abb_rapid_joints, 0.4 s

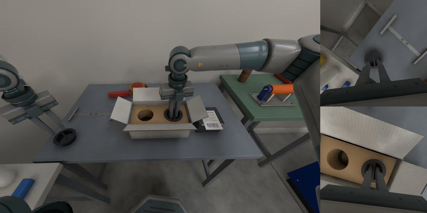R joints 103 19 -96 111 -79 84 -107, 508 -11 92, 0 0 -100, 30 -95 0, 13. L joints 118 92 -107 131 -84 99 -84, 370 483 84, 0 0 -100, 83 -56 0, 26. Torso joints 554. Base. Camera 135 11 503, 71 8 -70, 11 -99 0
T_ROB_R: MoveAbsJ [103.2,19.1,-96.2,110.8,-78.9,83.8,-106.9], vmax, fine, tool0;
T_ROB_R: g_MoveTo 13.0;
T_ROB_L: MoveAbsJ [118.1,91.6,-107.3,130.8,-83.6,98.7,-84.2], vmax, fine, tool0;
T_ROB_L: g_MoveTo 25.9;
Set_torso [554.4];
Set_base [0.0,0.0,0.0];

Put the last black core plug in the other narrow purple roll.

T_ROB_R: MoveAbsJ [103.2,19.1,-96.2,110.7,-78.9,83.9,-107.0], vmax, fine, tool0;
T_ROB_R: g_MoveTo 21.7;
T_ROB_L: MoveAbsJ [112.4,92.1,-110.9,131.4,-89.7,91.7,-84.1], vmax, fine, tool0;
Set_base [0.0,-0.2,0.0];
